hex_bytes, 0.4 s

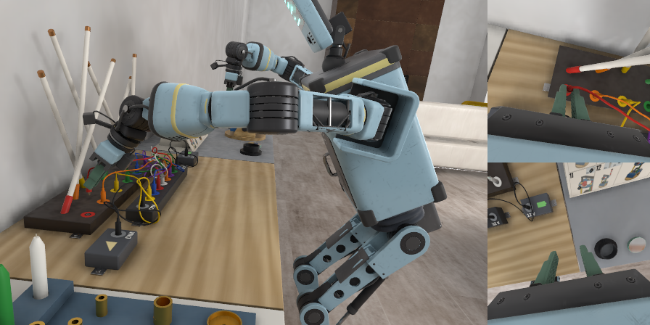R -53 173 1516, -10 99 0, 6 0 100, 43. L -333 307 803, -56 83 3, 7 1 100, 11. Base. Camera 421, 2 27 96, 100 -9 0

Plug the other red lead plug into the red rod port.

8008008008008008009C871F7FA99D800800800FEF800800800
